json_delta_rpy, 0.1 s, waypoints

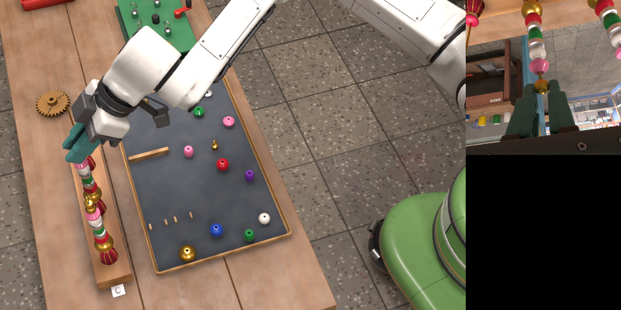R 951 -286 231, 63 -10 -77, 16 99 0, 17. Base. Camera 996 369 1095, -26 -50 -83, -89 46 0

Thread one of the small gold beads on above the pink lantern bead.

{"arm": {"position": {"x": 0.2, "y": 0.5, "z": -6.1}, "rotation": {"roll": -0.3, "pitch": -0.3, "yaw": -0.2}, "grip": 0.15}, "base": {"forward": 0.3, "left": 0.0, "turn_left": 0.0}}
